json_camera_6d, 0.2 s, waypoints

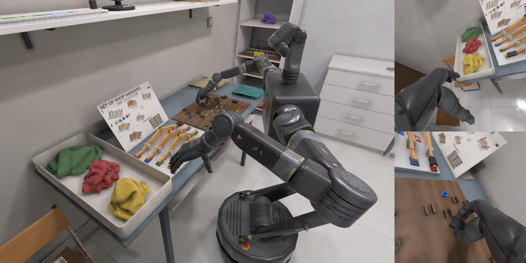R 42 -203 1593, 1 82 57, -99 8 -10, 21, tips 15 29 124, 24 65 125, 6 65 125, -9 41 57, -21 41 52. L -16 123 722, 0 82 57, 99 9 -14, 96, tips 15 12 123, 21 -106 124, 4 -106 125, -13 -107 122, -28 -104 102. Base. Camera 806, 0 -82 -57
{"right": {"position": [0.042, -0.203, 1.593], "rotation": [0.126, 0.566, -0.815, -0.992, 0.076, -0.100], "gripper": 0.021, "thumb": [0.015, 0.029, 0.124], "index": [0.024, 0.065, 0.125], "middle": [0.006, 0.065, 0.125], "ring": [-0.009, 0.041, 0.057], "little": [-0.021, 0.041, 0.052]}, "left": {"position": [-0.016, 0.123, 0.722], "rotation": [0.168, -0.561, 0.810, 0.986, 0.093, -0.140], "gripper": 0.096, "thumb": [0.015, 0.012, 0.123], "index": [0.021, -0.106, 0.124], "middle": [0.004, -0.106, 0.125], "ring": [-0.013, -0.107, 0.122], "little": [-0.028, -0.104, 0.102]}, "base": [0.000, 0.000, 0.000]}

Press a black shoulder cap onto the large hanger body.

{"right": {"position": [0.021, -0.182, 1.548], "rotation": [0.004, 0.565, -0.825, -1.000, 0.002, -0.003], "gripper": 0.006, "thumb": [0.016, 0.046, 0.119], "index": [0.023, 0.056, 0.122], "middle": [0.006, 0.057, 0.122], "ring": [-0.010, 0.042, 0.057], "little": [-0.021, 0.041, 0.052]}, "left": {"position": [-0.016, 0.123, 0.722], "rotation": [0.168, -0.561, 0.810, 0.986, 0.093, -0.140], "gripper": 0.096, "thumb": [0.015, 0.012, 0.123], "index": [0.021, -0.106, 0.124], "middle": [0.004, -0.106, 0.125], "ring": [-0.013, -0.107, 0.122], "little": [-0.028, -0.104, 0.102]}, "base": [0.000, 0.000, 0.000]}
